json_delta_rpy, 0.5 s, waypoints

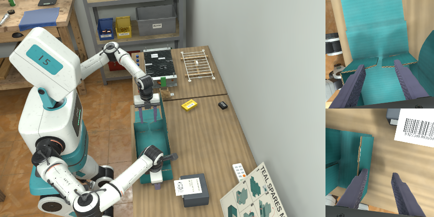R 467 -251 68, 0 17 -98, 2 -98 -17, 50. L 462 121 90, -3 0 -100, 100 0 -3, 61. Base. Camera 468 -977 1212, 5 72 -69, 99 -12 -5

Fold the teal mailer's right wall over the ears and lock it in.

{"right": {"position": {"x": 0.0, "y": 68.1, "z": 33.5}, "rotation": {"roll": 4.1, "pitch": 0.3, "yaw": -0.2}}, "left": {"position": {"x": -2.6, "y": 0.7, "z": -12.7}, "rotation": {"roll": 0.2, "pitch": 0.6, "yaw": 0.0}, "grip": 0.48}, "base": {"forward": -0.1, "left": 0.0, "turn_left": 0.0}}
